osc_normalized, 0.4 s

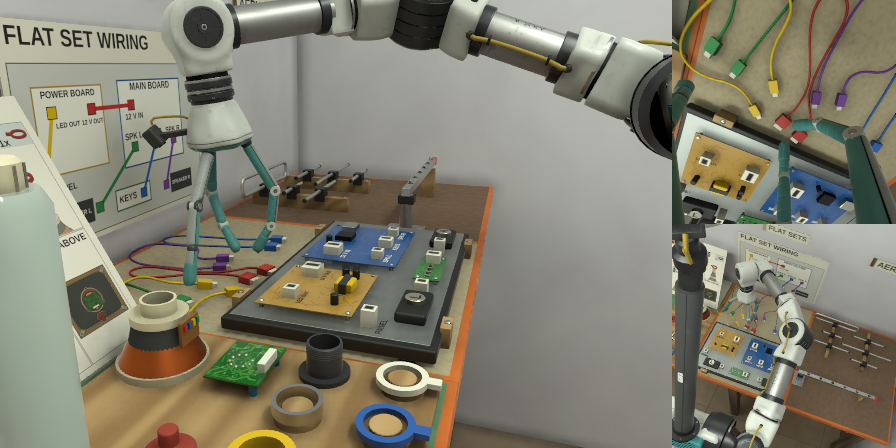R 679 43 794, -12 -9 -99, 0 -100 9, 96, tips 0 -125 186, 17 10 200, -17 10 200. Base. Camera 321 669 1042, 32 -90 -29, -94 -33 1

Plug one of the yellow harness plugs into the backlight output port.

[0.038, 0.144, -0.028, 0.033, 0.184, 0.622, -0.10, 0.000, 0.000, 0.000, 0.000, 0.000, 0.000, 0.000, 0.000, 0.000, 0.000, 0.000, 0.000]
